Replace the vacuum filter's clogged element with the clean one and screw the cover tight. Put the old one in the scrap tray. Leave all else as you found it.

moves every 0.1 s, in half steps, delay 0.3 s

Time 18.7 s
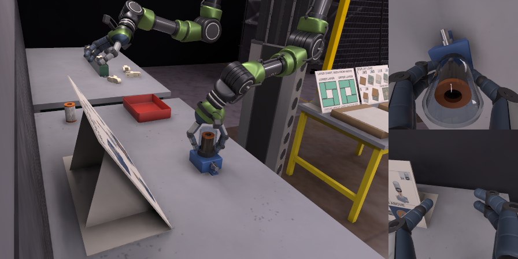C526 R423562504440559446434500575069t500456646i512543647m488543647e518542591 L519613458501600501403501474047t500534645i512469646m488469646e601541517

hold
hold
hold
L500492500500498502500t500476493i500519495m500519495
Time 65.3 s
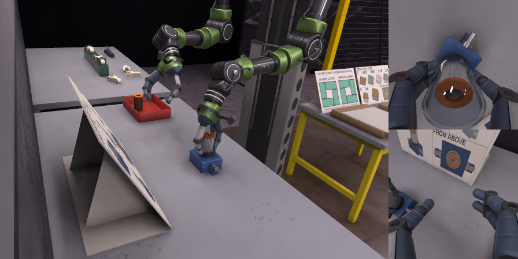C526 R477587491470574440411500545065t500458646i512541647m488541647e532543601 L519614458500600500436501423048t500535645i512470646m488470646e601541519

hold
L501492504500502502500t500476493i500517495m500516495
L501492504500504502500t500491499i500507499m500506499
Lt500501500i500499500m500499500
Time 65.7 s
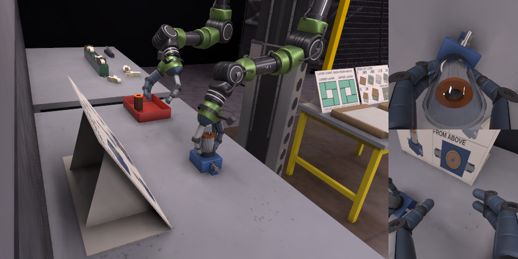C526 R477587492470574440411500545065t500458646i512541647m488541647e532543601 L519614458500600500433500426048t500535645i512470646m488470646e601541519

Lt500502500i500498500m500498500
L498492502498482500500t500502500i500497500m500497500
L498496502500456500500t500503500i500496500m500496500
L500500502500420500500t500504500i500493500m500493500
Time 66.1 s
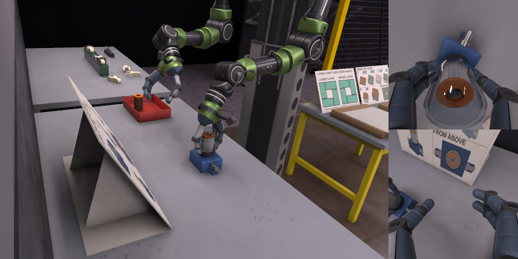C526 R477587492470574440411500545065t500458646i512541647m488541647e532543601 L519613458500600500432500427052t500538645i512468647m488469647e602541519

L500500500500390500500t500504500
L500498498498370500500t500503500
L500498498498358500500t500500501
L498496498496354499500t500498500
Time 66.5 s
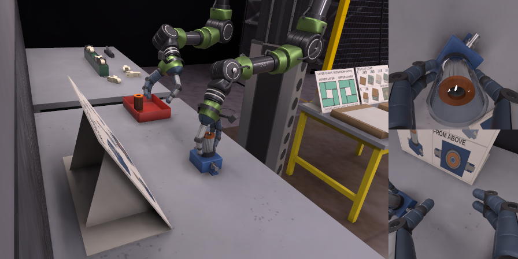C526 R477587492470574440411500545065t500458646i512541647m488541647e532543601 L519613459500600501461501408062t500542645i512463647m488463647e599541519

L500496498498352498500t500497500m500499500
L500496498498350498500
L502498498500350498500
L502498500500350498500
